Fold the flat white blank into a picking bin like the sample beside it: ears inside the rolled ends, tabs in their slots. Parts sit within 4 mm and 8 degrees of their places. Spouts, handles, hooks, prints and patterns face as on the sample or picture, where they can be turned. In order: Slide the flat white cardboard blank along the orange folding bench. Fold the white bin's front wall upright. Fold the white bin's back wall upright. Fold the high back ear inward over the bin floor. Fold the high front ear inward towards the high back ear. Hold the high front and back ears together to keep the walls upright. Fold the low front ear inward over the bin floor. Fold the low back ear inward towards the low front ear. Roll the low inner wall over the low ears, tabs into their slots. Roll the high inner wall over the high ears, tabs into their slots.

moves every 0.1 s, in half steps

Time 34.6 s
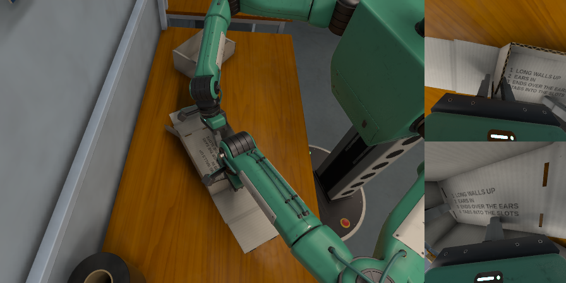C558 R513697374524590464460543581000e519626481 L522694335500600500455500589024e568621257

L499506503500502500483
hold
hold
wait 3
L500500500500500500497
hold
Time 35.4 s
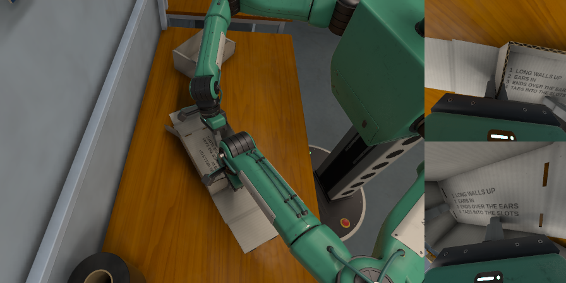C558 R513697374524590464460543581000e519626481 L522695335500600500455501589002e568622258

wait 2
L500504500
L500510500501500502505
L500518500
L500526500
L500530500
L499526498
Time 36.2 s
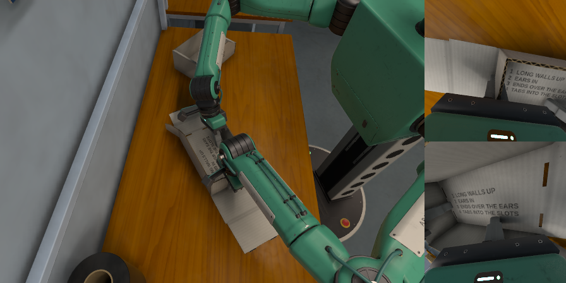C558 R513697374524590464459543581000e519626481 L522697336500600500455500589003e568623258

L499530498
hold
hold
R502500499
R498474501504502500500
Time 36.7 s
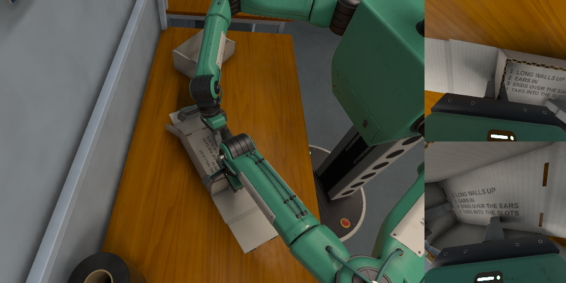C558 R513696374524591465460542581000e519626481 L522697336500600500455500589003e568623258

R490446514508502505500
R475430532514502510500
R464438551521500515500
R459454566526500519500
R475464573529500520500e509444518
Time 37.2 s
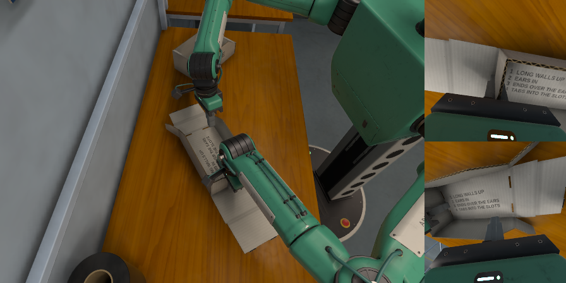C558 R506681387511598481457522587000e520614485 L522697336500600500455500589003e568623258

R505472572525498517500
R545484564516498511500
R573502556510500505500
R564528542507500503500
R540554529
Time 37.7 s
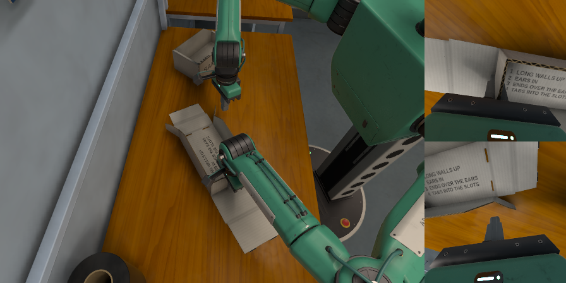C558 R519682402503600493455508589000e525608495 L522697336500600500455500589003e568623258

R512576519502500499500e503530508
R489580512e499532498 Le498506504
R464550518496500498500e508524516
R449516528489500493500
R439500520481500488500
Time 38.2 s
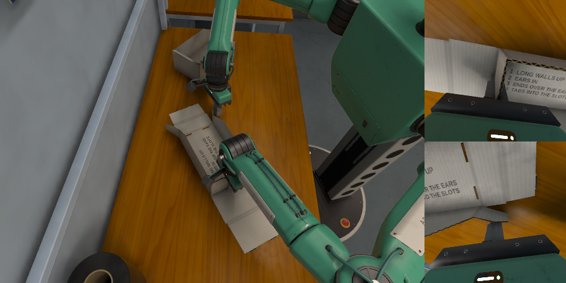C558 R511695408507599488455514588000e528615500 L522697336500600500455500589003e567622258

R436498500476500489500
R446498482484500493500
R459496472
R472494463507500503500
R485494457514500508500
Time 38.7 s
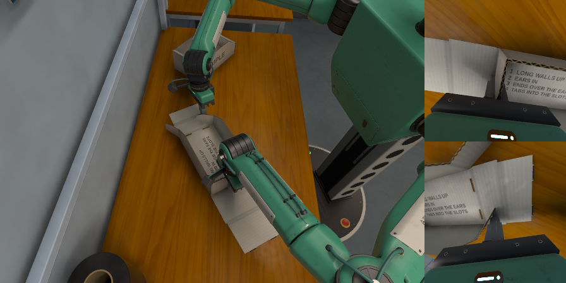C558 R500694402510598482455521587000e526617497 L522697336500600500455500589003e568622258

R495494454519502512500e463476434
R500494455522502512500
R507496458521500511500
R510500460517500508500
R520502464510500505500
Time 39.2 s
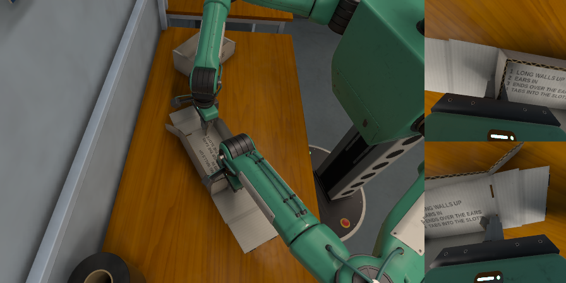C558 R501693390501600499455501589000e517612479 L522697336500600500455500589003e567622258

R527502469
R533502477
R535502488
R527500495
R521500499
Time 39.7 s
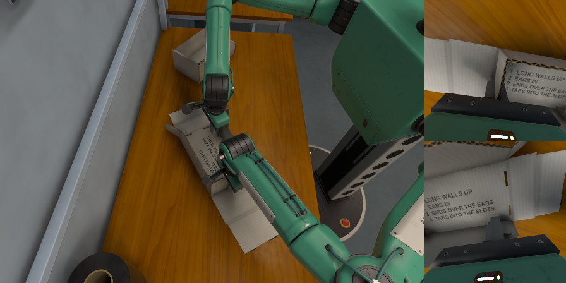C558 R509693385500600500455500589000e516612474 L522697336500600500455500589003e567622258

hold
R506502501 L499530498500498500500
hold
hold
R485496488
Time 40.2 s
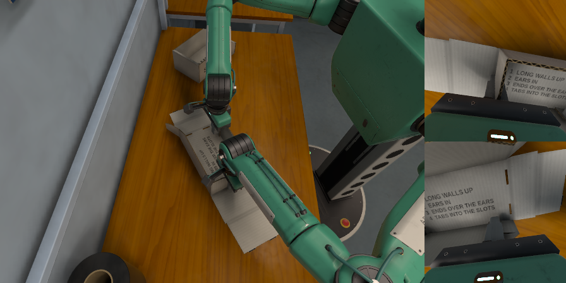C558 R510693385500600500455500589000e516612474 L522697336500600500455500589003e567622258

R466488479
R449472483
R438454492e499472491
R433440502
R432438508
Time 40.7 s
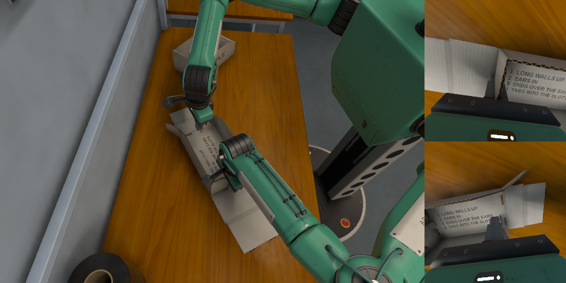C558 R494682383500600500455500589000e515607471 L522697336500600500455500589003e567622258

R423456494497500499500
R414482476496500498500
R411496464495500496500
R415504463494500499500
R437532478494500499500
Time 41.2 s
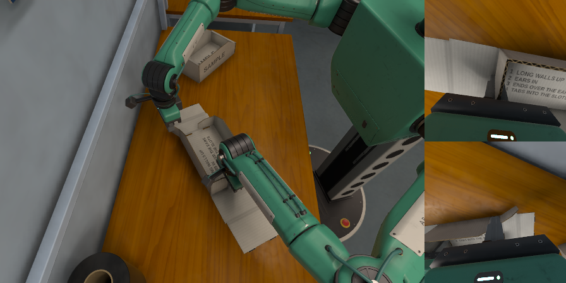C558 R471679376503600496455505589000e513609460 L522697336500600500455500589003e567622258

R459560495
R481578507497500499500
R496576517496500500500e500536507
R500548538492502498500
R504516559488500496500
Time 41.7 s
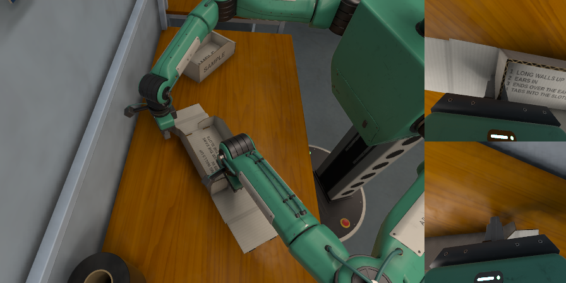C558 R468695383505599491455510589000e513618462 L522697336500600500455500589003e567622258

R518502562480500491500
R535500551478500488500
R543500534485500491500
R546496516
R545496500507500503500
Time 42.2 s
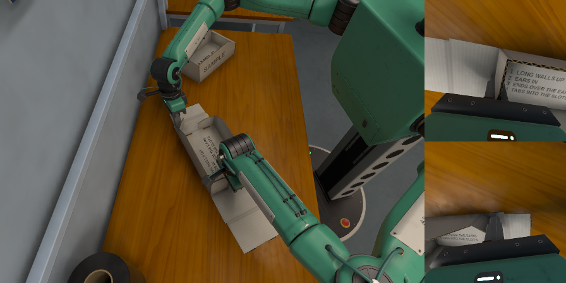C558 R478694392510597479456524587000e518621481 L522697336500600500455500589003e568622258

R541494491516500507500
R539494480520500509500
R535496473524500511500
R530498469523500509500e483474447
R525500468517500508500e486478447
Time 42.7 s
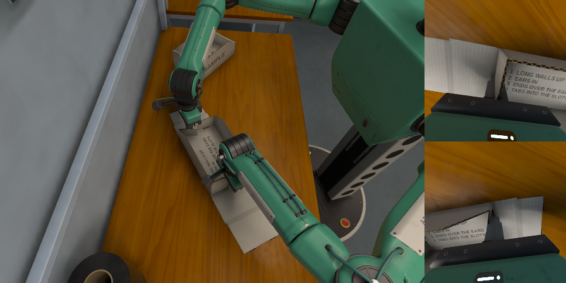C558 R488693386501600498455503589000e516614473 L522697336500600500455500589003e567622258

R519502462
R511502458
R500502460
R491500463
R487500472
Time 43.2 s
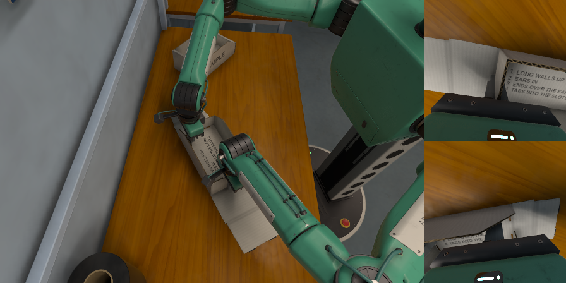C558 R489693376500600500455500589000e513614462 L522697336500600500455500589003e567622258

R488500484
R493500493500500500500
hold
hold
R517498508
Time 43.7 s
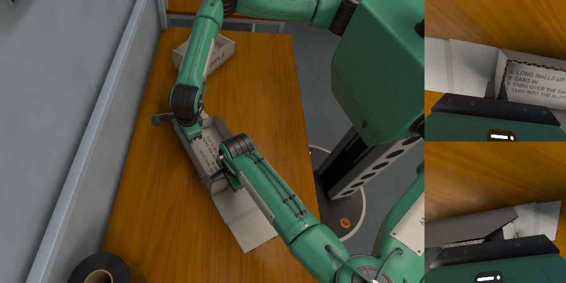C558 R488693374500600500455500589000e513614460 L522697336500600500455500589003e567622258

R534492521500498500500
R537470536
R528448548500500500510
R506446562
R483460574502500499518
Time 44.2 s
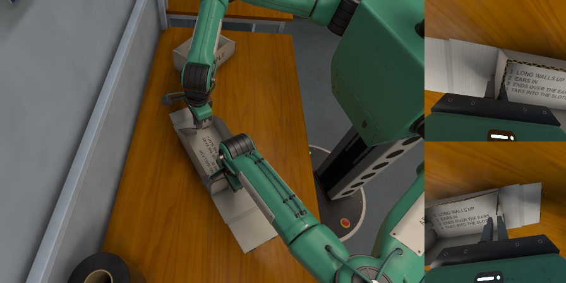C558 R494683387500600500455500589020e516609473 L522697336500600500455500589003e567622258

R464482582e522486564
R455502585499498498513
R453512586500496500500
R453520584500494500500
R453528579503486501500
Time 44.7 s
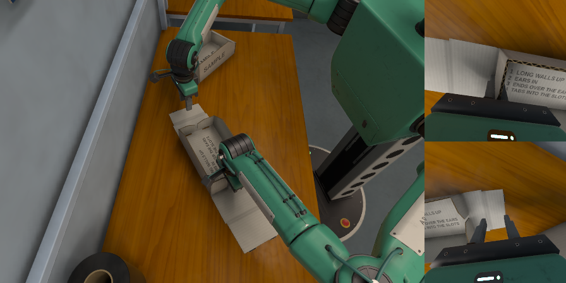C558 R482685411500600500451500587040e522609490 L522697336500600500455500589003e567622258

R453538575503478501500
R458546562503476501500e509514518
R468546546501480502500
R483540525501488502500
R494530506
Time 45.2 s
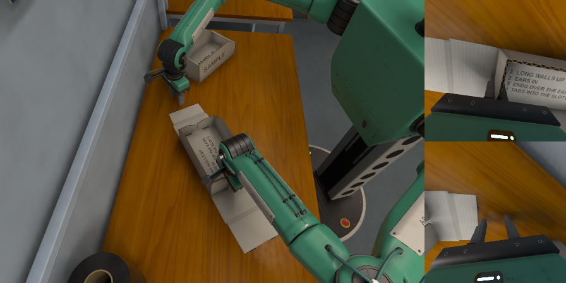C558 R474696424499600501437499578040e525614496 L522697336500600500455500589003e567622258

R498522497
R499516498
R500508500
hold
hold
R503502493 L503524498
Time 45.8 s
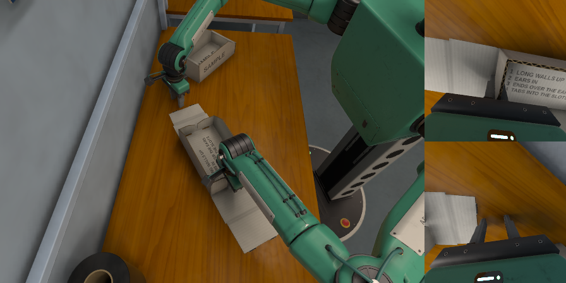C558 R474698424499600501437499578040e525615495 L522697336500600500455500589003e567622258

R506500487 L505520497
R508500483500500500503
R508500483 L505520497
R507500489
hold
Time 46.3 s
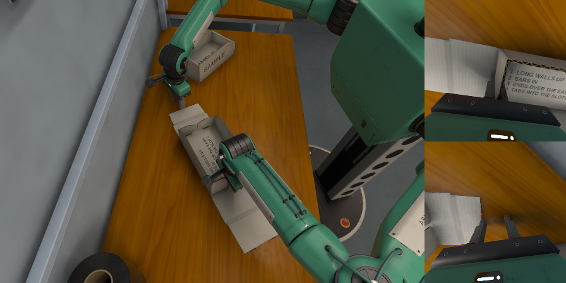C558 R475698422499600501437499578041e524615494 L522697336500600500455500589003e568622258

hold
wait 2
R503500493492500510500
R503498493483500522500
R503498493478500526500
R504496495478502526500
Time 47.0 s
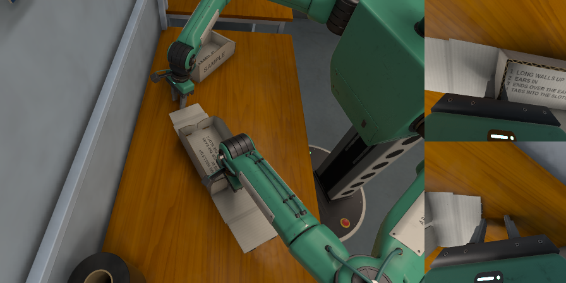C558 R475698421486599492437498578041e529616501 L522697336500600500455500589003e568622258

R507496496486514516500
R511498495494528506500
R512498497498534501500
R513498499498536501500
R512498500500536500500
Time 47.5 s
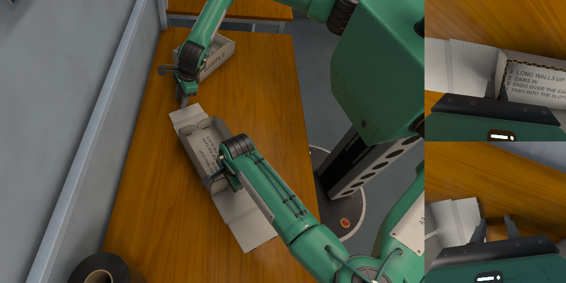C558 R477698422475596491459498591041e531617505 L522697336500600500455500589003e568622258

R512498500498534497500
R510492496495518484500
R506484491492498472500e490490488
R505474485489488467500
R506466480486484466503
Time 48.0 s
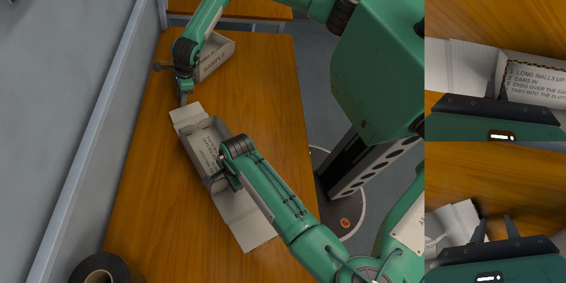C558 R478695422491599489469507595041e530616504 L522697336500600500454500589003e568622257

R511458472484482470500
R515456464480482472503
R517458456476482480500
R520462449476484489500
R525468449485492495500
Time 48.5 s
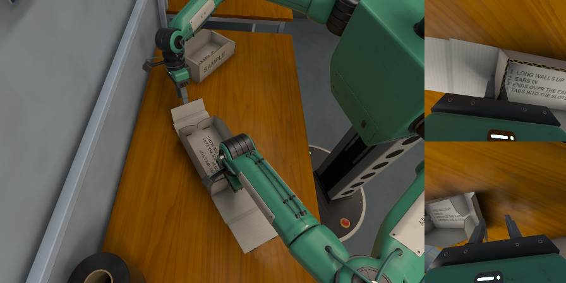C558 R481685414514595473459530586045e529616501 L522697336500600500454500589003e568622257

R526472448
R528478447
R528484447e483492473
R530492446e483492468
R528502447500498500503e481496467
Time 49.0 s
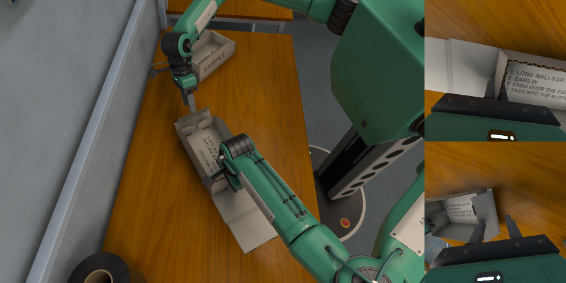C558 R489679399515594469458534584046e525614495 L522697336500600500454500589003e568622258

R526524451496498498500
R524538456493500497500
R522536460499500498500
R519524467507500503495
R511518479518500510500
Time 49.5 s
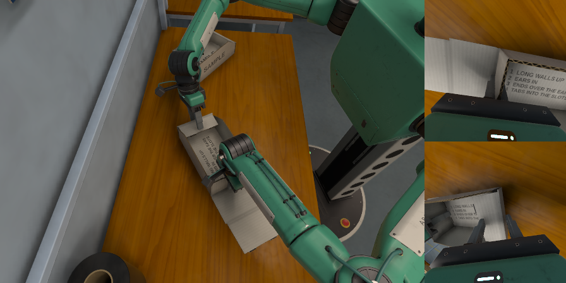C558 R495686387516594469457535583044e521618488 L522697336500600500454500589003e568622258

R504516495528500515495
R501518502534500516500
R499518503534500516493
R498518504526500515500
R498520504518500510494
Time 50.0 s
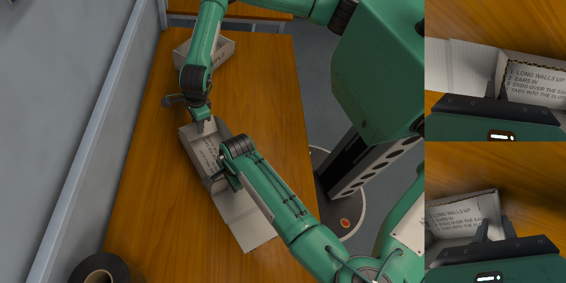C558 R495690387503600494455507589033e517612476 L522697336500600500454500589003e568622258

R498522504509500504497
R498520504
R496512509500500500497
R496502512500500500489
R495496510
